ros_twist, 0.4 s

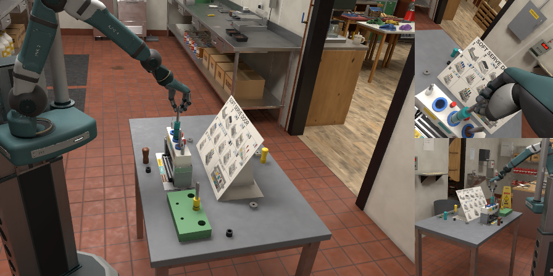R 280 471 1139, -2 1 -100, 48 88 0, 3, tips 15 37 124, 21 55 126, 4 54 125. Base. Camera 1157 -431 1714, -55 68 -49, 75 65 7

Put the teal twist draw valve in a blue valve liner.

twist: {linear: {x: -0.001, y: -0.001, z: -0.025}, angular: {x: 0.00, y: 0.00, z: 0.00}}
gripper: {position: 0.000}
thumb: {thumb_x: 0.000, thumb_y: 0.000, thumb_z: 0.000}
index: {index_x: -0.001, index_y: -0.004, index_z: -0.001}
middle: {middle_x: 0.000, middle_y: 0.000, middle_z: 0.000}
cmd_vel: {linear: {x: 0.000, y: 0.000}, angular: {z: 0.000}}
